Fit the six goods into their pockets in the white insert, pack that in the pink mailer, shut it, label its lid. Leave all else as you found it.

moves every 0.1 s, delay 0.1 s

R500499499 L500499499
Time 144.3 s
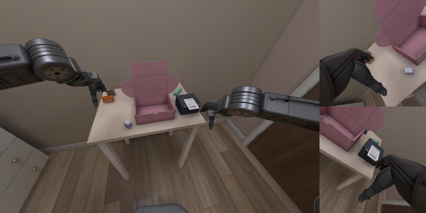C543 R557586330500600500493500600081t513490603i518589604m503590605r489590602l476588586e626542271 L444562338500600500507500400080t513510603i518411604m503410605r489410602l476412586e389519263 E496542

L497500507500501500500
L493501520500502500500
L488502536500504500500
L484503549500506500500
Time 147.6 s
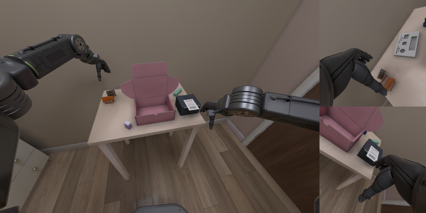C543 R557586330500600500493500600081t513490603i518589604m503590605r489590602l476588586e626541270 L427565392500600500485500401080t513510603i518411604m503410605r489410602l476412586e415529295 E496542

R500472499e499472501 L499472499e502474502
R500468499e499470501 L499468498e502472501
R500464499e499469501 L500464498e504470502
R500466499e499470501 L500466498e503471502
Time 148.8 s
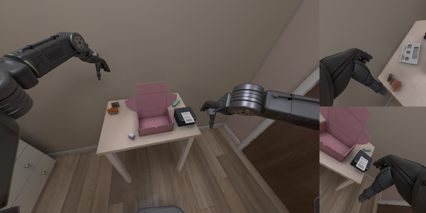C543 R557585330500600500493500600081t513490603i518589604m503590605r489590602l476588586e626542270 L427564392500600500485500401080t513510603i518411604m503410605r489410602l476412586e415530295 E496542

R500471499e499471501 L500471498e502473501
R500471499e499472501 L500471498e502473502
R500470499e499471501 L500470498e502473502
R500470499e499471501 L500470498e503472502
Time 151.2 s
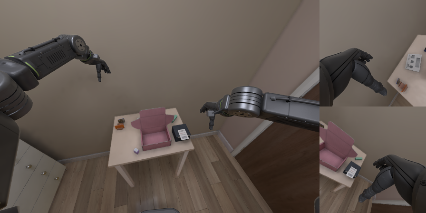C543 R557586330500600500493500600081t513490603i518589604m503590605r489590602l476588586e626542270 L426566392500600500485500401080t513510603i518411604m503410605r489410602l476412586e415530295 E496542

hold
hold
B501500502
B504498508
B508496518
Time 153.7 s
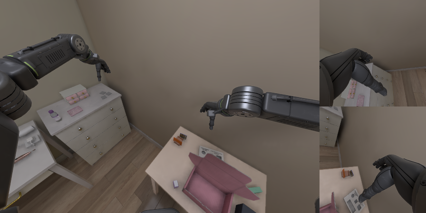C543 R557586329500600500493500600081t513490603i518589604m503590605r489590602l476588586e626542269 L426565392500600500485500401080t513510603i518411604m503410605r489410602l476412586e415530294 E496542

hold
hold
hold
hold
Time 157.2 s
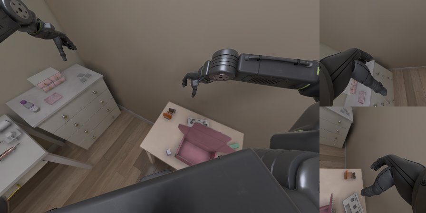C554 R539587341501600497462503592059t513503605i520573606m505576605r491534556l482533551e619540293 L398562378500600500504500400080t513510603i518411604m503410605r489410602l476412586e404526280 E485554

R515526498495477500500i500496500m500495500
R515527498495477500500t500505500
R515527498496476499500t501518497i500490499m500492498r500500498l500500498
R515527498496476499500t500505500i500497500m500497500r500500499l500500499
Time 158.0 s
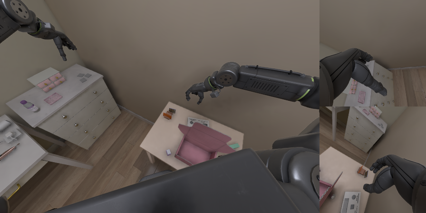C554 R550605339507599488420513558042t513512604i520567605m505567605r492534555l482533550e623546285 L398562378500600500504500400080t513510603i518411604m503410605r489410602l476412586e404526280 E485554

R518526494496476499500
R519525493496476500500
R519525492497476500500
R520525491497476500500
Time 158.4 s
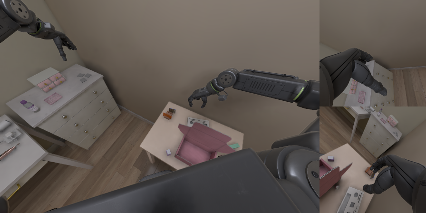C554 R557615337511598485406515530043t513511604i520567605m505567605r492534556l482533550e623548286 L398562378500600500504500400080t513510603i518411604m503410605r489410602l476412586e404526280 E485554

R521524490497476500500
R522523489497476500500
R523523488497475500500
R524523487498475501500
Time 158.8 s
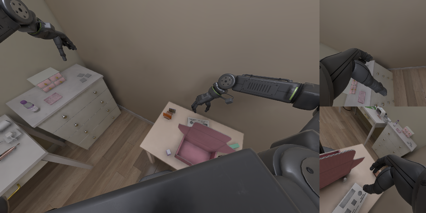C554 R564622335515598485401516506043t513511604i520567605m505567605r492534556l482533550e622549287 L398562378500600500504500400080t513510603i518411604m503410605r489410602l476412586e404526280 E485554

R525523487498476501500e497501507
R526523486498476501500
R527522486498476501500
R527522485498475501500
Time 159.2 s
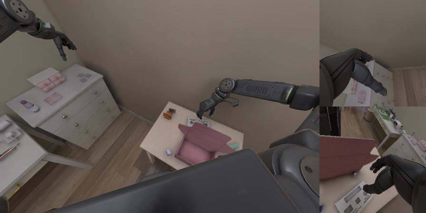C554 R573631330517598487404514474043t513511604i520567605m505567605r492534556l482533550e621550289 L398561378500600500504500400080t513510603i518411604m503410605r489410602l476412586e404526280 E485554

R527522484498475501500
R527522484498476501500
R527521484498476501500
R528521484498476501500
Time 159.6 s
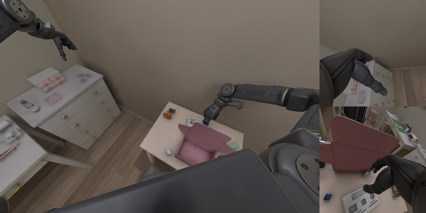C554 R583639325519598490415511448043t513511604i520567605m505567605r492534556l482533550e620552290 L398561378500600500504500400080t513510603i518411604m503410605r489410602l476412586e404526280 E485554

R528521484498476501500
R529521483499476501500
R529521484499476501500
R528520483499475501500
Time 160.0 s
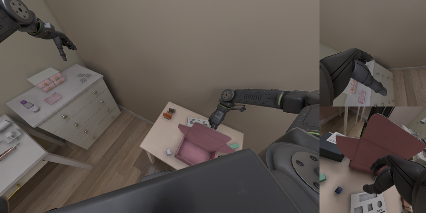C554 R592646320519598494432509427043t513511604i520567605m505567605r492534556l482533550e619554290 L398562378500600500504500400080t513510603i518411604m503410605r489410602l476412586e404526280 E485554

R529520483499475500500
R529520484499476500500
R529520483499476500500
R529520483498476500500e496504505
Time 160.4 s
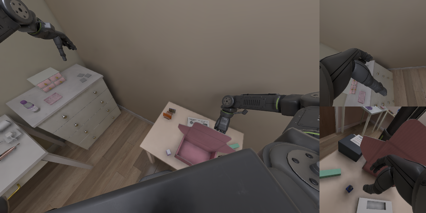C554 R601653316520598498453507412043t513511604i520567605m505567605r492534556l482533550e619556291 L398561378500600500504500400080t513510603i518411604m503410605r489410602l476412586e404526280 E485554

R530520483499476500500
R530520483499476500500
R530521483499475500500
R530521483499475500500
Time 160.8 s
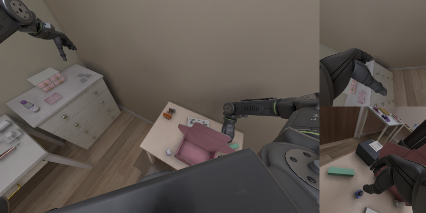C554 R611660311519598501479506402043t513511604i520567605m505567605r492534556l482533550e619557291 L398562378500600500504500400080t513510603i518411604m503410605r489410602l476412586e404526280 E485554

R530522483499476500500e500512497
R530523483499476501500e501513494
R529524483499477501500
R525523486499480500500
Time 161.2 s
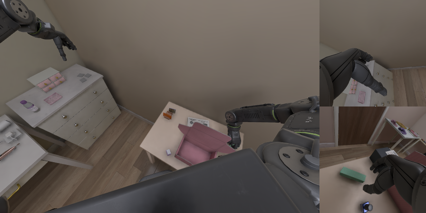C554 R621668305517598505507504400043t513511604i520567605m505567605r492534556l482533550e619560290 L398561378500600500504500400080t513510603i518411604m503410605r489410602l476412586e404526280 E485554

R518521489499485500500
R511514493500491500500
hold
hold
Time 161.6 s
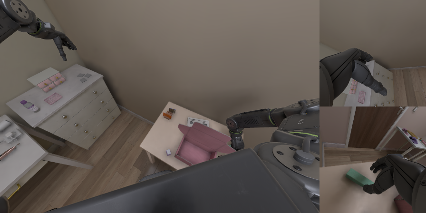C554 R627674302516598507523503403043t513511604i520567605m505567605r492534556l482533550e617564290 L398561378500600500504500400080t513510603i518411604m503410605r489410602l476412586e404526280 E485554

hold
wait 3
R499498498
hold
hold
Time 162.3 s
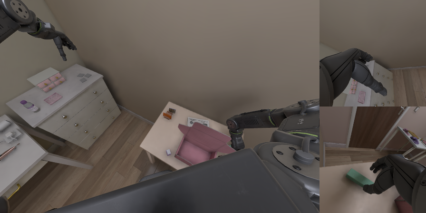C554 R627675302516598507524504403043t513511604i520567605m505567605r492534556l482533550e617565290 L398562378500600500504500400080t513510603i518411604m503410605r489410602l476412586e404526280 E485554

hold
R499500499
R500504499
R500509498500500499500
R501515498
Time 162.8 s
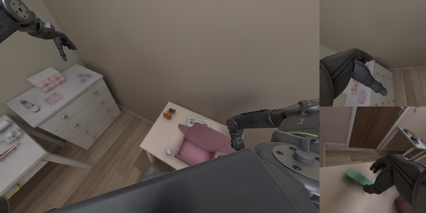C554 R627675302516598508524504403043t513511604i520567605m505567605r492534556l482533550e617565290 L398561378500600500504500400080t513510603i518411604m503410605r489410602l476412586e404526280 E485554

R501518497
R500518498
R500516498
R500513499
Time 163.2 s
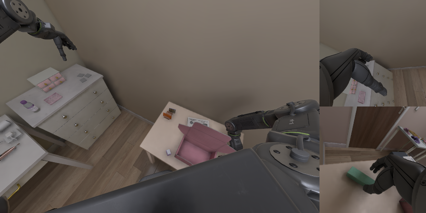C554 R628680302517598507524503403043t513511604i520567605m505567605r492534556l482533550e615569292 L398562378500600500504500400080t513510603i518411604m503410605r489410602l476412586e404526280 E485554

R499510499
R499506499
hold
hold
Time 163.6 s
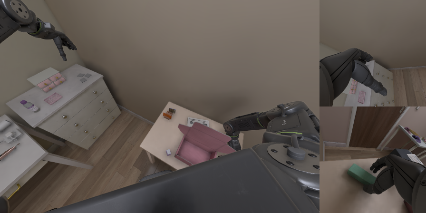C554 R628684302517598507524503403043t513511604i520567605m505567605r492534556l482533550e612573293 L398561378500600500504500400080t513510603i518411604m503410605r489410602l476412586e404526280 E485554

hold
Rt500504500i500497500m500497500
Rt500506500i500495500m500495500
Ri500495500m500495500
Rt500504500i500495500m500495500
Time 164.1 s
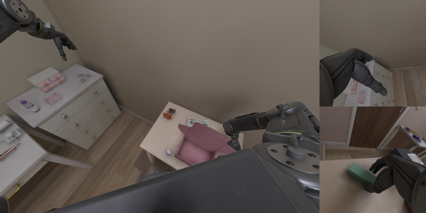C554 R628685302517598507524503403034t513516604i520563605m505563605r492534556l482533550e612573294 L398561378500600500504500400080t513510603i518411604m503410605r489410602l476412586e404526280 E485554

Rt500504500i500495500m500495500
Ri500495500m500495500
Rt500504500i500495500m500495500
Rt500504500i500495500m500495500
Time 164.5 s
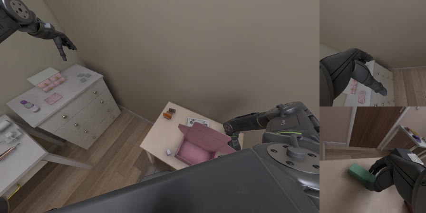C554 R628685302517598507524503403026t513519604i520558605m505557605r492534556l482533550e612573294 L398562378500600500504500400080t513510603i518411604m503410605r489410602l476412586e404526280 E485554

Rt500504500i500495500m500495500
Rt500501500i500499500m500499500
Rt500507499i500497499m500497499r500500499l500500499
Rt501512497i499495498m500495497r500500497l500500498
Rt501515496i499494498m500494497
Rt501514496l501500498
Rt501514496i499492498m499492497r500500498l501500498
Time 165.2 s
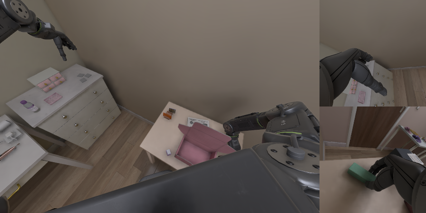C554 R628685302517598507524503403021t513522604i520555605m506555605r492534553l482533548e612573294 L398562378500600500504500400080t513510603i518411604m503410605r489410602l476412586e404526280 E485554

Rr500500498
Rr500500498l500500498
hold
Rm500493498r500500498l500500498
R497493500
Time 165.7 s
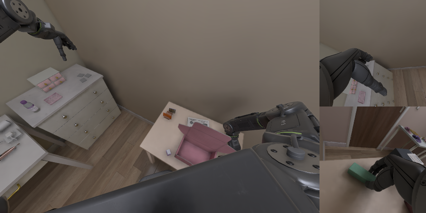C554 R628685302517598507524503403020t513521604i520554605m505554605r492534551l482533546e612573294 L398561378500600500504500400080t513510603i518411604m503410605r489410602l476412586e404526280 E485554

R494481503500501500500
R485469508500504501500r500501498l500501498
R474461515500506502500
R463460521500509503500
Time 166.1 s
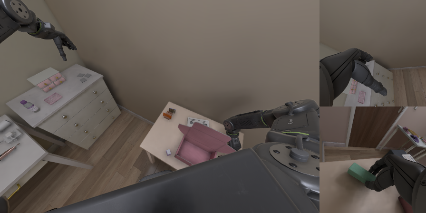C554 R625678303516598507521503402020t513521604i520554605m505554606r492534548l482534544e614569293 L398561378500600500504500400080t513510603i518411604m503410605r489410602l476412586e404526280 E485554

R456463526500510503500
R451471530500512502500
R448479534501513502500r500501499l500501500
R446489535502514501500
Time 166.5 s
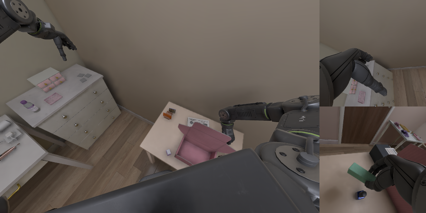C554 R611667312514599506509504401020t513521604i520554605m505554606r492535548l482534543e616563293 L398561378500600500504500400080t513510603i518411604m503410605r489410602l476412586e404526281 E485554

R445497536503514500500
R445505536504514499500e468514530
R446511535505513497500e462517532
R448517533506512495500
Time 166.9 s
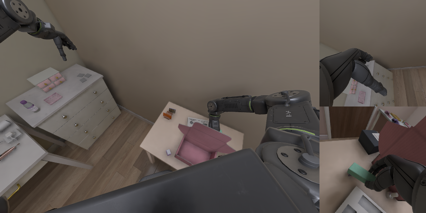C554 R593667325516599506493508401020t513521604i520554605m505554606r492535547l482535543e609566301 L398561378500600500504500400080t513510603i518411604m503410605r489410602l476412586e404526280 E485554

R450522531507511494500
R459525524506509494500
R473525515
R486520507503503498500
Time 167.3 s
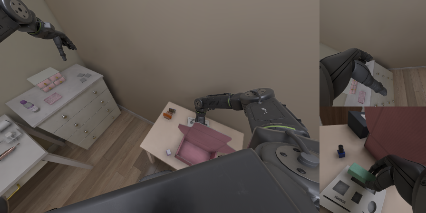C554 R578674335523597510482514403020t513521604i520554605m505554606r492535547l482535543e595574310 L398561378500600500504500400080t513510603i518411604m503410605r489410602l476412586e404526280 E485554

hold
hold
R500501499
hold
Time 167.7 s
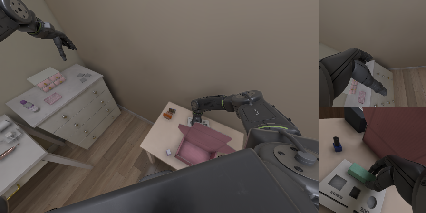C554 R576678336525596511480517403020t513521604i520554605m505554606r492535547l482535543e590578311 L398561378500600500504500400080t513510603i518411604m503410605r489410602l476412586e404526280 E485554

hold
hold
R500501498
R500502497500499500500
R500504497
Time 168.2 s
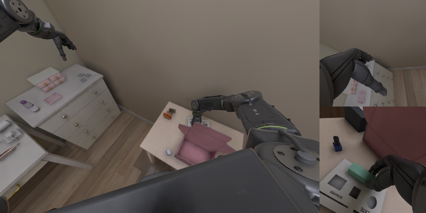C554 R576679336524596512481517403020t513521604i520554605m505554606r492535547l482535543e590578311 L398561378500600500504500400080t513510603i518411604m503410605r489410602l476412586e404526280 E485554

R499504497
R498503497
R496502496
R498502498497500501500
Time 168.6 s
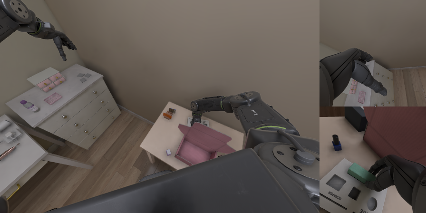C554 R575680336524596512481517403020t513521604i520554605m505554606r492535547l482535543e589579311 L398561378500600500504500400080t513510603i518411604m503410605r489410602l476412586e404526280 E485554

R499503500493500503500
R501503502491500504500
R501504502491500505500
R501504501493500504500
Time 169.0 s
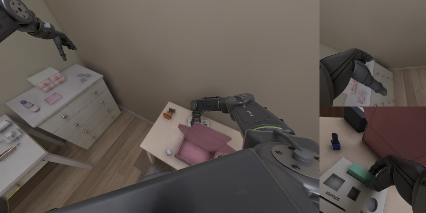C554 R575681336521598505481509402020t513521604i520554605m505554606r492535547l482535543e586582311 L398561378500600500504500400080t513510603i518411604m503410605r489410602l476412586e404526280 E485554

R501504500495500503500
R500505499
R500505499
hold
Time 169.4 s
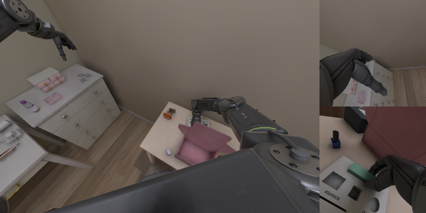C554 R575683336518598499481502402020t513521604i520554605m506554605r492535547l482535543e580587311 L398561378500600500504500400080t513510603i518411604m503410605r489410602l476412586e404526280 E485554

R500499499
hold
hold
hold
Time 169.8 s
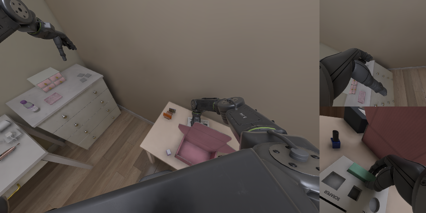C554 R575683336518598499481502402020t513521604i520554605m506554605r492535547l482535543e580587311 L398561378500600500504500400080t513510603i518411604m503410605r489410602l476412586e404526280 E485554

R500499498
hold
Rt500511498i500495499m500495498r500501500
Rt500504499i500498499m500498499r500501500
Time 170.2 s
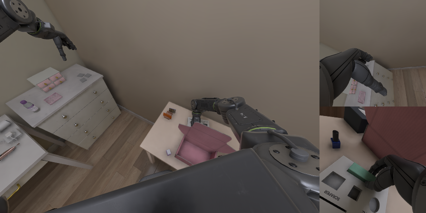C554 R575683336518598499481502402020t513521604i520554605m506554605r492535547l482535543e580586311 L398561378500600500504500400080t513510603i518411604m503410605r489410602l476412586e404526280 E485554

Rt500499500i500501500m500501500r500499500
Rt500499500m500502500r500499500
Rt500499500i500502500m500502500
Rt500498500i500503500m500503500
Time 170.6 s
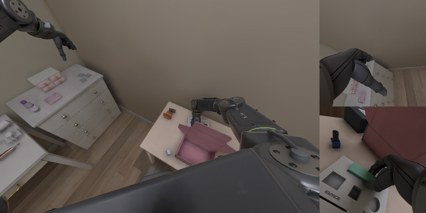C554 R575683336518598499481502402024t513519605i520556605m506556605r492535547l482535543e580586311 L398561378500600500504500400080t513510603i518411604m503410605r489410602l476412586e404526280 E485554

Rt500495500i500507500m500508500r500500501l500499501
Rt500490500i500512500m500515500r500498502l500500502
Rt500489500i500513500m499518500r500499505l500499503
Rt500493500m499510500r500499503l501498503
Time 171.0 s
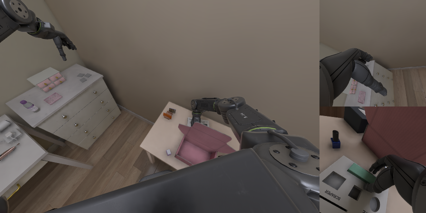C554 R575683336518598499481502402041t513512605i520565606m506567605r492534549l481535544e580586311 L398561378500600500504500400080t513510603i518411604m503410605r489410602l476412586e404526280 E485554

Ri500504500m500502500r500500502l501498504
Rr499501503
Rm500498500l500500503
Rr500501503
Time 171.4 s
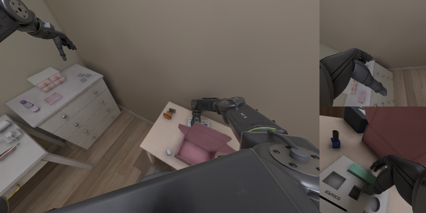C554 R575683336518598499481502402052t513507605i520571606m505572605r492534553l482533549e580586311 L398561378500600500504500400080t513510603i518411604m503410605r489410602l476412586e404526280 E485554

R500497499r500500502
R497486500e506487505
R491474501e512477509
R474470504500498501500e502474514
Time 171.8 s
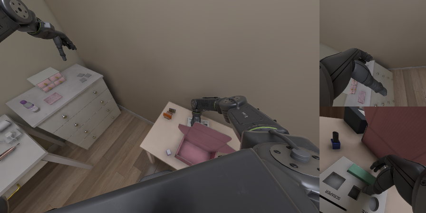C554 R575681336518598499481503402052t513507605i520571606m505571605r492534555l482533550e581585311 L398561378500600500504500400080t513510603i518411604m503410605r489410602l476412586e404526280 E485554

R457473507500496502500e486480516
R442480510500494502500e470490516
R435487512500493502500e458499514
R432492510500493503500e451502513
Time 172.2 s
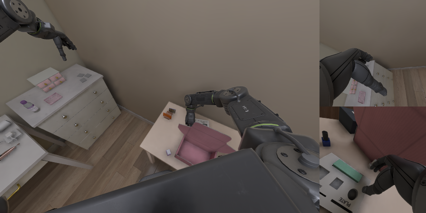C554 R558673340516599500487502401052t513507605i520571606m505571605r491534555l482533550e576578317 L398561378500600500504500400080t513510603i518411604m503410605r489410602l476412586e404526280 E485554

R431494507501493503500e448502511
R432495498502492504500e454501508
R434496489503491504500e462499505
R440497473503490504500
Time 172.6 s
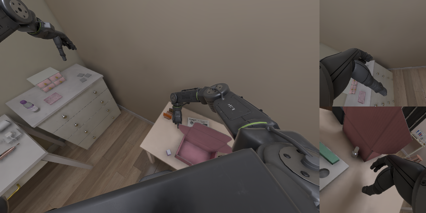C554 R538671341513599502494503400052t513507605i520571606m505571605r491534555l482533550e564578320 L398562378500600500504500400080t513510603i518411604m503410605r489410602l476412586e405526280 E485554

R447497460504489505500
R458498448505489505500
R467498440505489506500
R479498434505488506500
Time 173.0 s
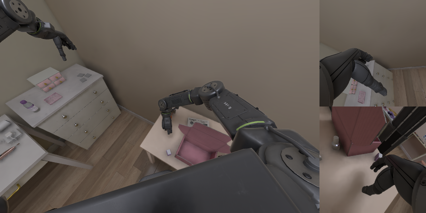C554 R520671329508599509507508401052t513507605i520571606m505571605r491534555l482533550e559576321 L398562378500600500504500400080t513510603i518411604m503410605r489410602l476412586e405526280 E485554

R488497431505487506500
R501498430506486506500
R510499432506486506500e517502497
R514503443504489505500e516508495
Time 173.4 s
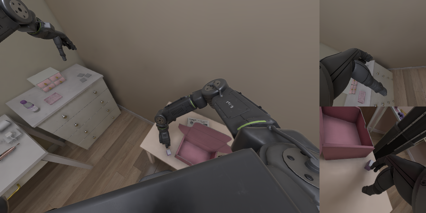C554 R516670307500599517521516404052t513507605i520571606m505571605r491534555l482533550e562574322 L398562378500600500504500400080t513510603i518411604m503410605r489410602l476412586e405526280 E485554

R512508457503492504500e514514492
R509508474e508513493
R504505487501497501500
R502501495
